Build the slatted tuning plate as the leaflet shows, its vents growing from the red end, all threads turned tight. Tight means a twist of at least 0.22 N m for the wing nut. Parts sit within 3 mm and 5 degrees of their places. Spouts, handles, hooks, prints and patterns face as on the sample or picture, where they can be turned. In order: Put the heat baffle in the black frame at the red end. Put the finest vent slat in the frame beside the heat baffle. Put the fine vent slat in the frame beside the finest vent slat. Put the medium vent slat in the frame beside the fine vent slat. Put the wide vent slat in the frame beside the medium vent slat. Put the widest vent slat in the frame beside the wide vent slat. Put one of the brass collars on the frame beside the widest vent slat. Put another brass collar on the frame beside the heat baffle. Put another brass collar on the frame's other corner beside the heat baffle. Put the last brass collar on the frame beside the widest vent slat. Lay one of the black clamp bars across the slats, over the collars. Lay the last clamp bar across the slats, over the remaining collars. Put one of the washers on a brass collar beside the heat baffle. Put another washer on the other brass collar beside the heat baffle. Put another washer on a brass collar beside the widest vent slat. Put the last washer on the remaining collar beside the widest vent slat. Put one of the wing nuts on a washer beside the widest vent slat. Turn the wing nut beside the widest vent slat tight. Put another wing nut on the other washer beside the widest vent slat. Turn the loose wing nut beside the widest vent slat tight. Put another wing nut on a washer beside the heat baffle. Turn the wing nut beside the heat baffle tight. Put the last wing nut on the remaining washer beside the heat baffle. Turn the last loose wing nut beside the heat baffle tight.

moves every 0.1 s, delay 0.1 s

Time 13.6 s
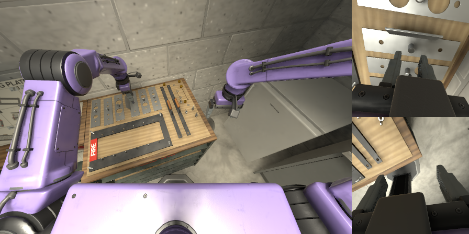C558 R546614324500600500600500501094e577508265 L426645377500600500470500595034e435545306 E500558

L499501500500498500500
hold
L500500500
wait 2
L500505500
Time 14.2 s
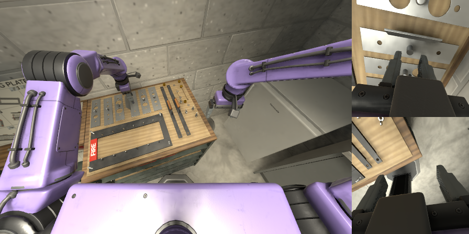C558 R546614324500600500600500501094e577508265 L426645377500600500468500595034e435545307 E500558

L500511500
L500517500
L499520500
L499520499
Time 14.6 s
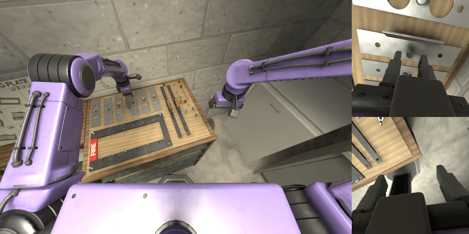C558 R546614324500600500600500501094e577508265 L426649377500600500468500595034e435547307 E500558

L500519499
L500514500
L500510500
L500505500
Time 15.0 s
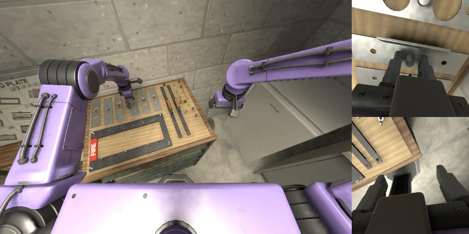C558 R546614324500600500600500501094e577508265 L425656377500600500468500595034e435552309 E500558

hold
hold
L500499500500500500466
hold
